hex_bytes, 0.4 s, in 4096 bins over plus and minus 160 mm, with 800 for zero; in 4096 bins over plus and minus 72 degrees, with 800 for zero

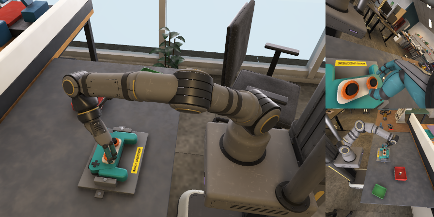R -156 605 433, 0 100 0, 52 0 -85, 39, tips 12 14 104, 20 65 105, 5 66 106. Base. Camera 1560, 1 70 72, 100 -1 0

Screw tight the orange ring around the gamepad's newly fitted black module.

7FF7FE858800800800A6C80C83680D8007AE8017FF7987FF800800800
